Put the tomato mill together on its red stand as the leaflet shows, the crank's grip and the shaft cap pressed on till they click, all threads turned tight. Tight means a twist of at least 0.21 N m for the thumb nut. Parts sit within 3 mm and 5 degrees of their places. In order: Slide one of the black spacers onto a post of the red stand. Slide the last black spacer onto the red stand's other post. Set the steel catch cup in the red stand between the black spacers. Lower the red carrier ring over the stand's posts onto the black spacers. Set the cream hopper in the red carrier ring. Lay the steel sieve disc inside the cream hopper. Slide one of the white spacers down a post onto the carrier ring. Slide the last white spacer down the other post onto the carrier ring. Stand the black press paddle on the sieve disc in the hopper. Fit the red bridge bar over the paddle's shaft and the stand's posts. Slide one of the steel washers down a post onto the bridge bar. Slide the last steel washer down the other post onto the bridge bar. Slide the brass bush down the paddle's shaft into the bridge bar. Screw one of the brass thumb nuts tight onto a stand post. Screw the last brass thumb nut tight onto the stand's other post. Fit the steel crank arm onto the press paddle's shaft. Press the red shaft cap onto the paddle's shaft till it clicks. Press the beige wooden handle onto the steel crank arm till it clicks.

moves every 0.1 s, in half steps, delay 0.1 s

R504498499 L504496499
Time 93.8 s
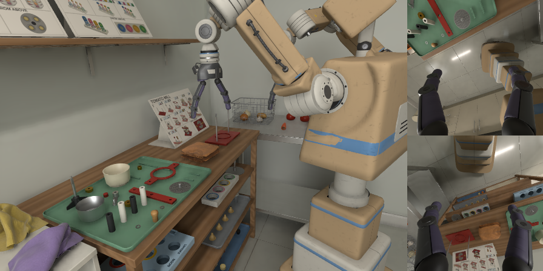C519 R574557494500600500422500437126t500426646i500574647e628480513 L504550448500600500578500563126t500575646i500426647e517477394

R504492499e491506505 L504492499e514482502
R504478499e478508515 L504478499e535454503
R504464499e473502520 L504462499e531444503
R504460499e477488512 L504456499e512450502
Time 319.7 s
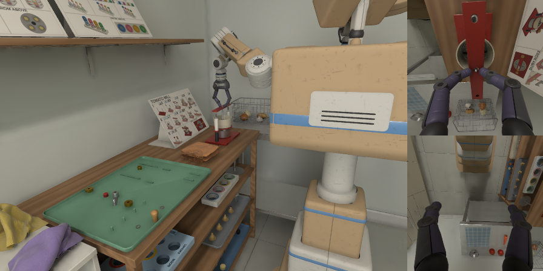C519 R639549502500600500412500547126t500426646i500574647e678471460 L523580602503599511412498547014t500516644i500486645e522495537

L501500494
L501498496
hold
hold
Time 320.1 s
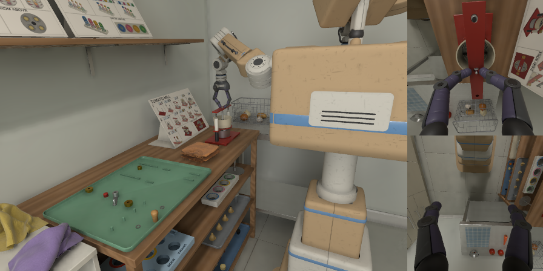C519 R639549502500600500412500547126t500426646i500574647e678471460 L523582601503599510412498547014t500516644i500486645e522496537

hold
L501498496
L501504494
L499506494
L499506496
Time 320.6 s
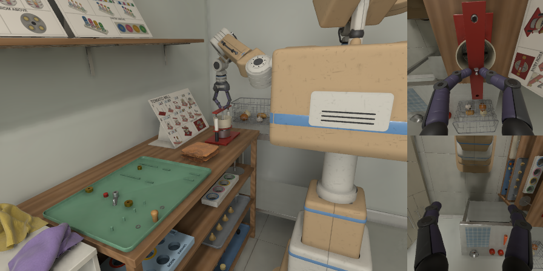C519 R639549502500600500412500547126t500426646i500574647e678471460 L523583601503599511412498547014t500516644i500486645e522496537

L501504496
L501504496
L501500496
hold
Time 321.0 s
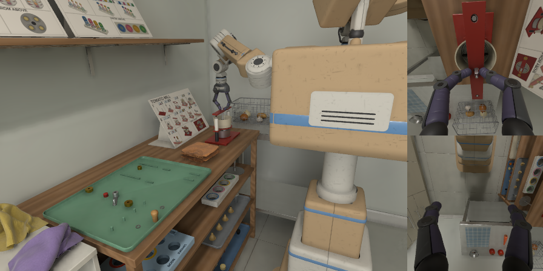C519 R639549502500600500412500547126t500426646i500574647e678471460 L523585601503599510412498547014t500516644i500486645e522497538

hold
L501502494
L501510494
L501512496
L501510496
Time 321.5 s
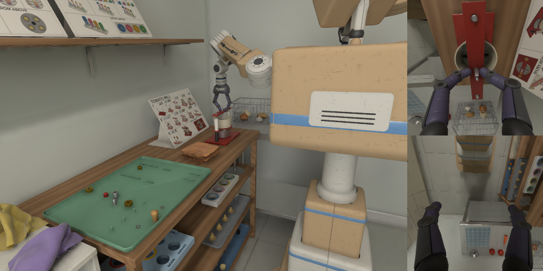C519 R639549502500600500412500547126t500426646i500574647e678471460 L523587601503599511412498547014t500516644i500486645e521498538

L501510496
L501506496
L501500496
hold
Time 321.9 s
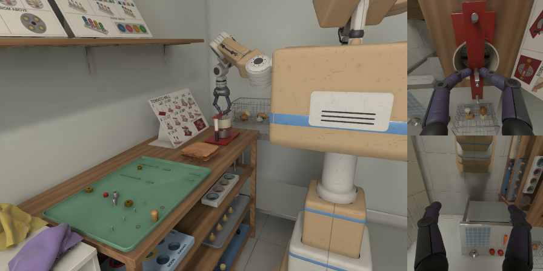C519 R639549502500600500412500547126t500426646i500574647e678471460 L523590601503599510412498547014t500516644i500486645e521500538

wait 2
L499496496t500487494i500520490
Lt500496498i500508496
Lt500507501i500493501
L501496496t500511502i500487502
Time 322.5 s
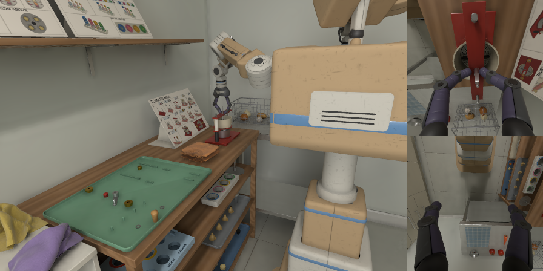C519 R639549502500600500412500547126t500426646i500574647e678471460 L523590601504599511412498547014t500517644i500486644e521500538

Lt500512502i500485502
Lt500509501i500491501
Lt500503500i500497500
Lt500499500
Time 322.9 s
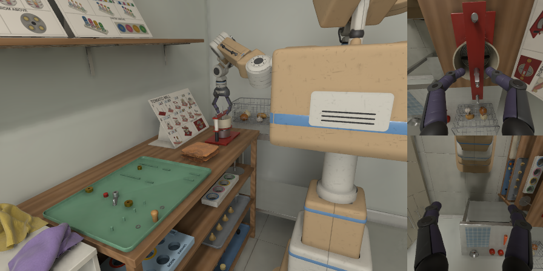C519 R639549502500600500412500547126t500426646i500574647e678471460 L523590601503599511412498547040t500529646i500473646e521500538

hold
Lt500499500
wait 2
L501482496
L501470496
L501464496
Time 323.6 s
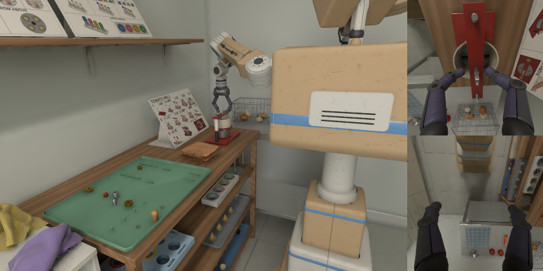C519 R639549502500600500412500547126t500426646i500574647e678471460 L523588601504599511412498547038t500528646i500473646e521500538

L501470494
L501480496
hold
hold
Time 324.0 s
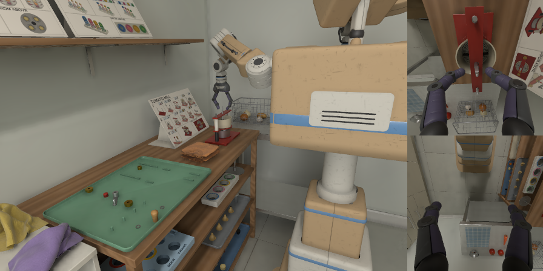C519 R639549502500600500412500547126t500426646i500574647e678471460 L523583601503599511412498547038t500528646i500473646e522497537

L499496496
hold
Lt500507502i500493502
Lt500518504i500478504
Lt500537502i500467502
